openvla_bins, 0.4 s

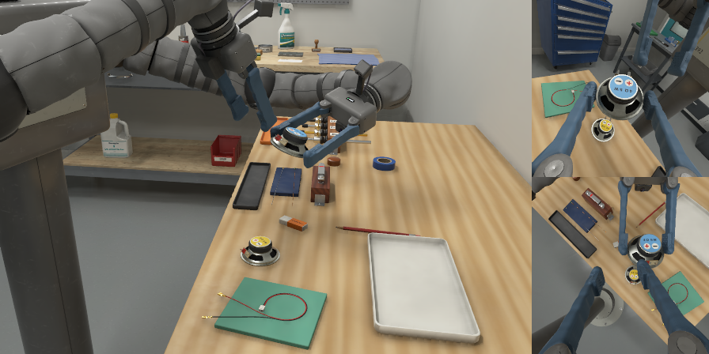R -22 -109 861, 31 64 70, 71 33 -62, 54. L 51 -57 884, -78 50 -38, -62 -51 60, 75. Camera 516, 1 -92 -39

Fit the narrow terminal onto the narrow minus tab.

105 181 91 122 170 152 91 144 132 96 137 75 152 135
